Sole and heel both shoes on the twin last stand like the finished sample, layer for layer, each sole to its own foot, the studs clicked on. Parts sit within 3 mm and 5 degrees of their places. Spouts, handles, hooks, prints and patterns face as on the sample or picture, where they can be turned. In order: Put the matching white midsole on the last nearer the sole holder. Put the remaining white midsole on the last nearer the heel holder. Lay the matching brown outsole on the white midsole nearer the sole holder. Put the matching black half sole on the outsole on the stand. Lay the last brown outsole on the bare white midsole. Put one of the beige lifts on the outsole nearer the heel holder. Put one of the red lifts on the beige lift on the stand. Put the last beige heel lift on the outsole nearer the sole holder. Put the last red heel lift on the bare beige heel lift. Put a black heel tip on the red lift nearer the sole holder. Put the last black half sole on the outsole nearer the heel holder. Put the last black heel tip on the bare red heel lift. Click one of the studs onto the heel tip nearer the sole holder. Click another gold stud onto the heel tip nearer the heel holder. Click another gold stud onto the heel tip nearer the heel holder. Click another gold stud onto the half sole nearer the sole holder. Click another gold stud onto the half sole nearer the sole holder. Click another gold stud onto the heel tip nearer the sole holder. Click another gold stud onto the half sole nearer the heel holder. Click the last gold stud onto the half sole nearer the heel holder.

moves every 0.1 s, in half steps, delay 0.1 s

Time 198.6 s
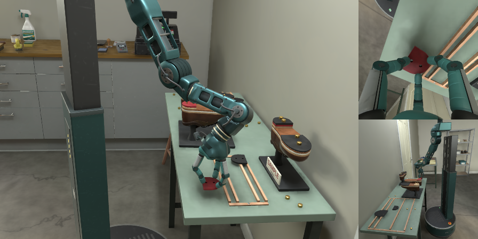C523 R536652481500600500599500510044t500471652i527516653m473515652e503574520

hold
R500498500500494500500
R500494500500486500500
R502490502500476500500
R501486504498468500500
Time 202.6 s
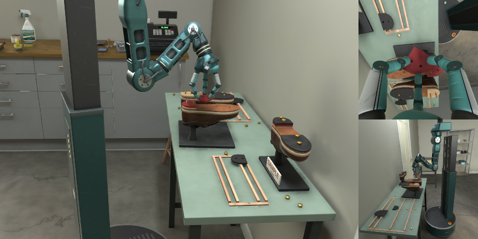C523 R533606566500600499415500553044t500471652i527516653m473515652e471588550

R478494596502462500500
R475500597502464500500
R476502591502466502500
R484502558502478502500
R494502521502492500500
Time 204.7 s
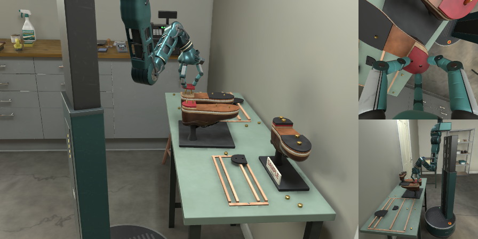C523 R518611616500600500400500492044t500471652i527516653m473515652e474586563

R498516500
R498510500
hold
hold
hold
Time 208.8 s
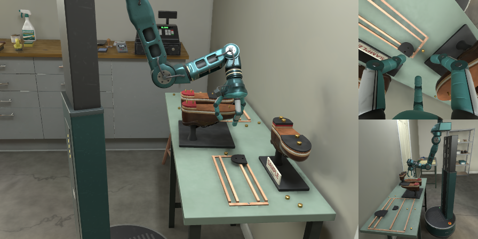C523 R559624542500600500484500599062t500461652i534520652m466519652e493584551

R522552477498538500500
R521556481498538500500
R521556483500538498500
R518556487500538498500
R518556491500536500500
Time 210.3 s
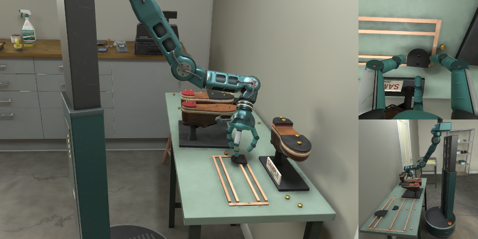C523 R568651535501600500539500592062t500461652i534520652m466519652e511576549

R500532500
R500524500
hold
R500502500
hold
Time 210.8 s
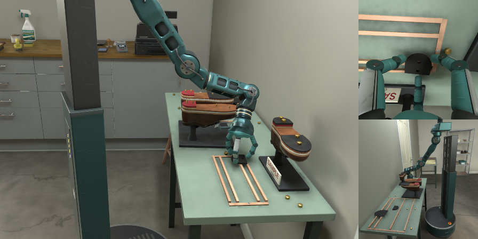C523 R568658535501600500539500592062t500461652i534520652m466519652e514574549

Rt500503500i498499500m502499500
Rt500508500i493496500m507496500
Rt500512500i490494500m510494500
Rt500512500i490494500m510494500
Rt500502499i498499499m502499499
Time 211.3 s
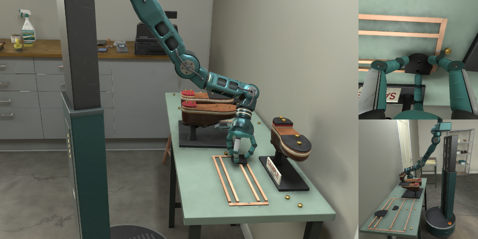C523 R568658535501600500539500592045t500470652i527516653m473516652e514574549

Rt500503498i494497497m506497497
Rt500507497i490494496m510494496
Ri488493496m511494496
Rt500508498
R500496500t500508497
R500492500
R500486500
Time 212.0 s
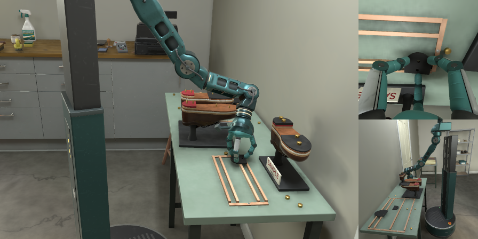C523 R568658535501600500539500592045t500470652i527516653m473515652e514574549

R500480500
R498472500
R498468500
R500468500
R500472500
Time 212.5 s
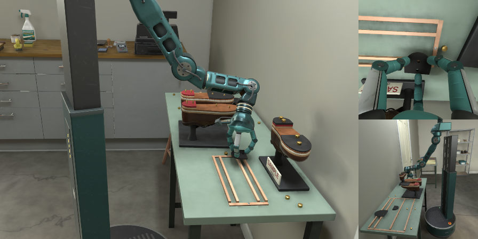C523 R568652535501600500539500592045t500470652i527516653m473515652e511576549

R500484500
hold
hold
R501480496500494500500
R498458488500488500500
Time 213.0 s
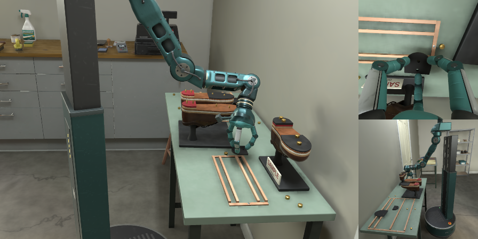C523 R568648535501600500539500592045t500470652i527516653m473515652e510576549

R495438469500482500500
R490426452500478502500
R488418437500478502500
R489418431500478500500
R489418431500480500500
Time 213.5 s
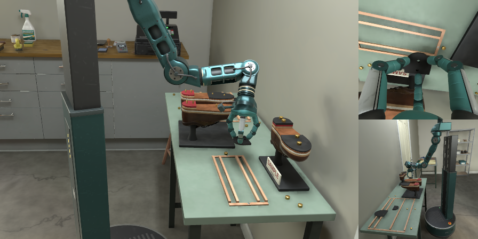C523 R566632525500600500523500597045t500470652i527516653m473515652e504579546

R487420433500480502500
R489422435500480502500
R490424439500482500500
R492440452500486500500
R495460469500490502500
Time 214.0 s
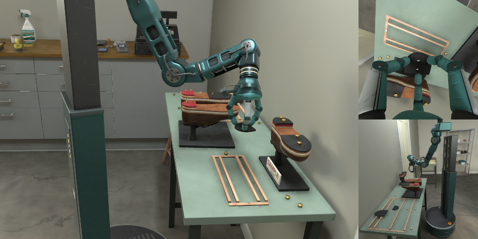C523 R563611508500600500506500600045t500470652i527516653m473515652e504579539

R496480485
hold
R500500500
hold
hold
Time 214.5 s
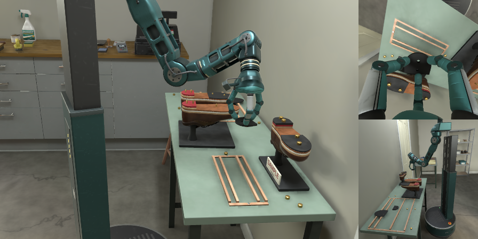C523 R562605503500600500501500600045t500470652i527516653m473515652e506578537

B497500505
B491500514
B484500525
R496498501 B477499535
B471499545
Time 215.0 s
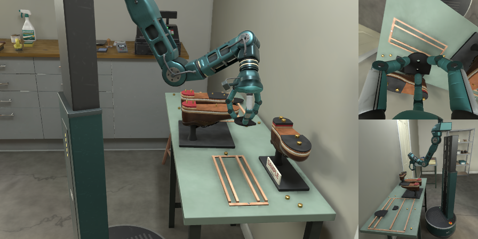C523 R561606506499600500498500600045t500470652i527516653m473515652e503578537

B465498553
R498498500 B460498560
B456497567
R500500500500498498500 B453497572
R498500500 B450496577
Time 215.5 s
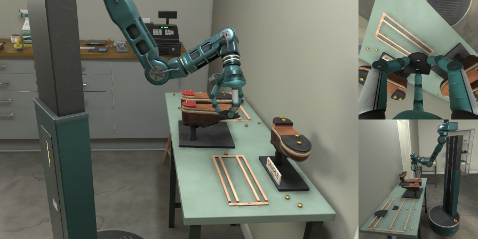C523 R549605520499600500478500597045t500470652i527516653m473515652e486577539

R496500499500500500500 B448496579
B446496582
B445496582
B446496582
R502500498 B448496579
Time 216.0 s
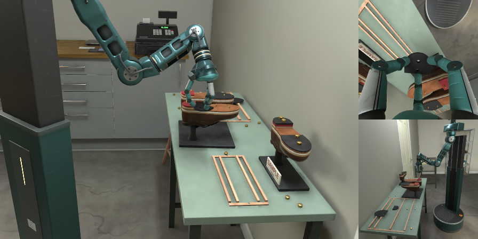C523 R526605536500600500450500586045t500470652i527516653m473515652e461578535

B451496576
B453496571
B457497565
R502500500 B461497557
B467498549
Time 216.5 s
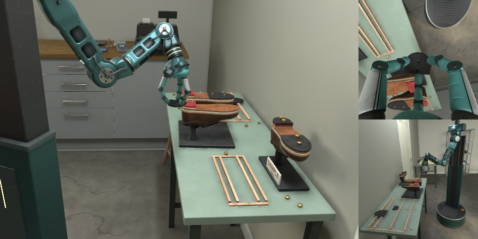C523 R503605543500600500428500569045t500470652i527516653m473515652e440578525

B472498541
B478498532
R504502503 B485499523
B492499512
R502500500 B499499506
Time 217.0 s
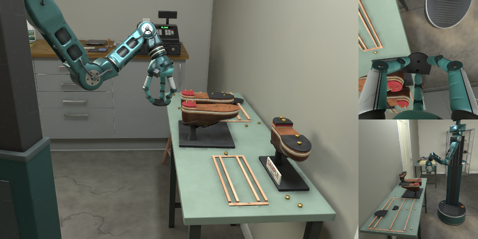C523 R490605544500600500419500558045t500470652i527516653m473515652e430578517

B507499512
B515499524
R499502506 B523500539
B530501552
B537502562
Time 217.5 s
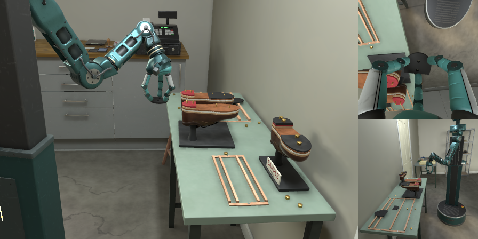C523 R487605552500600500416500554045t500470652i527516653m473515652e429578523

B542502569
R497500504 B547503575
B551504582
R497500504 B553505585
B555505586
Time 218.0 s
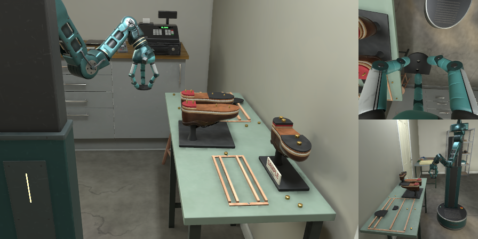C523 R470605590500600500407500536045t500470652i527516653m473515652e417578552

B554505584
B554505582
R498498498 B550505576
B546504569
B541504560
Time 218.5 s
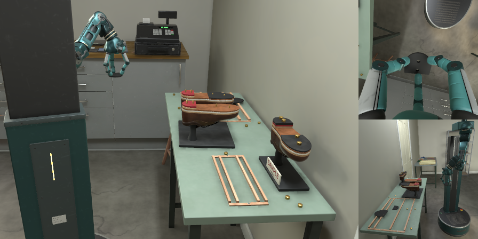C523 R428606640500600500400500504045t500470652i527516653m473515652e393578584

B536503550
B529502540
R503498496 B521502528
B513502518
R507498495
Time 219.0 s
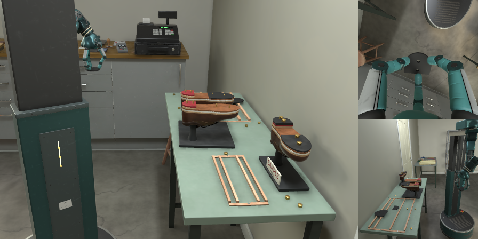C523 R398606660500600500401500486045t500470652i527516653m473515652e374578599

B503501497
B506501490
B511501484
B515501477
B520501469
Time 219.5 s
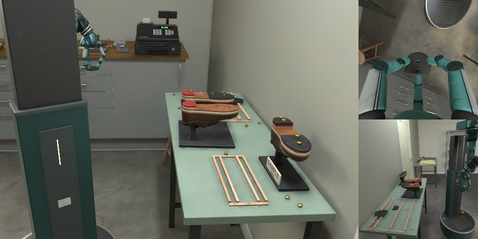C523 R399605662500600500401500487045t500470652i527516653m473515652e373578602

R499502504 B524501461
B528500453
B532499445
R502500498500502500500 B536499439
B539498435
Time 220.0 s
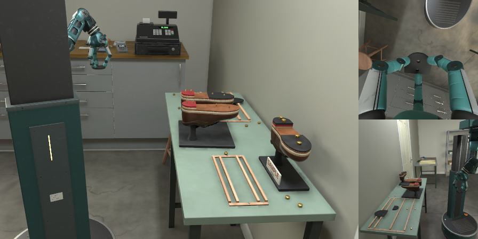C523 R406605670500600500400500499045t500470652i527516653m473515652e374578613

B542498430
B546497425
B549496421
B552495417
R504500503 B553495416
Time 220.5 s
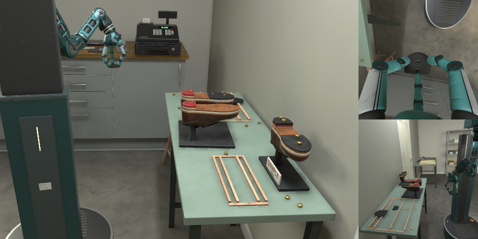C523 R424605680500600500403500523045t500470652i527516653m473515652e380578633

B555495415
B557494414
B559494412
B560494412
B560494413
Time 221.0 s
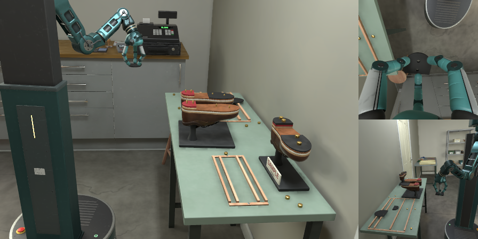C523 R448605686500600500413500549045t500470652i527516653m473515652e394578655

B561493413
B561493412
B560494416
B560494418
B559494419
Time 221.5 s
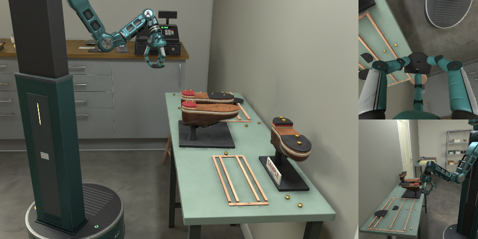C523 R481605685500600500436500577045t500470652i527516653m473515652e416578673

B558494419
B555495423
B553495425
B551495427
R498500498 B549495432
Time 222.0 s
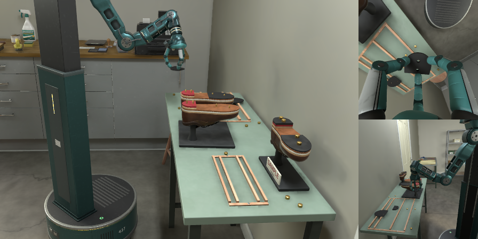C523 R506605675500600500461500592045t500470652i527516653m473515652e441578683

B547496437
B543496442
B539497447
B536497453
B533498460
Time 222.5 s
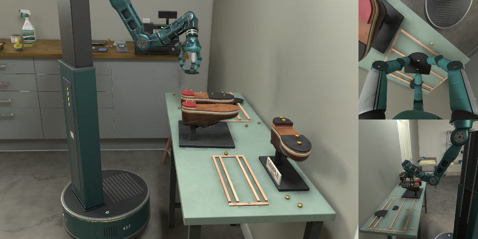C523 R524606661500600500486500599045t500470652i527516653m473515652e463578685

R498498500 B529498465
B525498471
B520499477
B516499483
R498500502 B512499487
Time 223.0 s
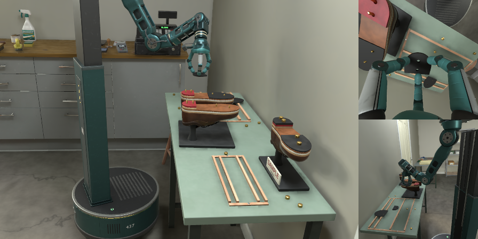C523 R532605652500600500500500600045t500470652i527516653m473515652e476578684

B508499491
R498500500500498500500 B504499496
hold
R498498500
hold
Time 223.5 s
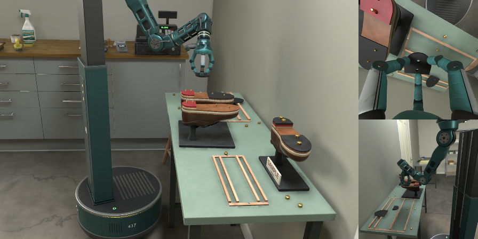C523 R536606650500600500502500600045t500470652i527516653m473515652e479578684

hold
hold
hold
hold
hold
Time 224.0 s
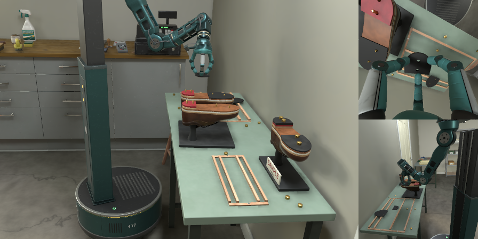C523 R535605650500600500503500600045t500470652i527516653m473515652e479578684

R493486491500502500500 B500500500
R488478476500506500500
R476488449500514500500
R466508425500520500500
R456520411500524500500
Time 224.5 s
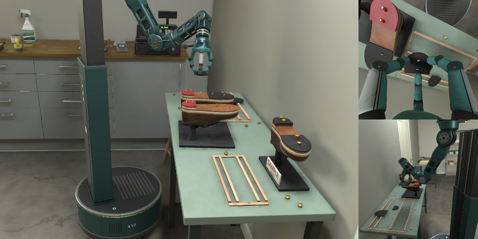C523 R533603644500600500508500600045t500470652i527516653m473515652e480577681

R452524409500528500500
R454524413500530502500
R459522420500528502500
R468518438500522500500
R477512456498516500500
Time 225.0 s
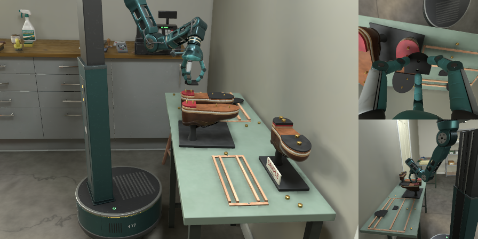C523 R521609622499600501532499595045t500470652i527516653m473515652e476576672

R488506478
hold
hold
hold
hold
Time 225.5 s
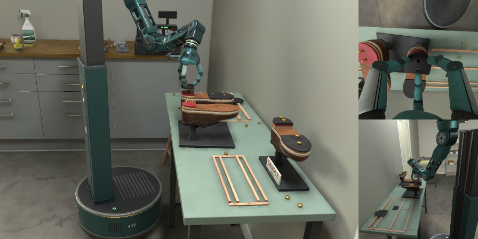C523 R518610616499600500538500592045t500470652i527516653m473515652e476576669

R500508500
R500516500502500500500
R500518500
R500516500
R500510502
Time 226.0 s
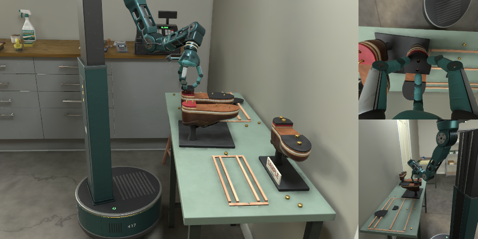C523 R518613616499600501538499592045t500470652i527516653m473515652e475576669

hold
hold
R500508500
R500516500i489494496
R500512502t500504498i493496497m507496497
